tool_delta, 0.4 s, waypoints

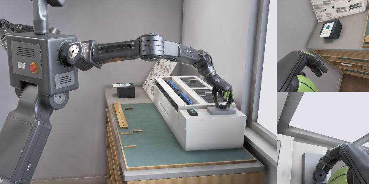R 363 442 1430, 0 100 0, 93 0 -36, 20, tips 16 30 124, 24 65 125, 6 64 125, -10 42 56, -22 41 51. L -388 390 1977, 0 100 1, -60 1 -80, 47, tips 15 -16 125, 24 -78 126, 6 -78 126, -10 -40 66, -21 -39 59. Base. Camera 639, 0 26 97, 100 -1 0

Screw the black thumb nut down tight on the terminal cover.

R502502497499500595485t502519493i498491497m500493497r500502499l500500500 L500500500500500500499t500500500i500499500m500499500r500500500l500500500 B500500500
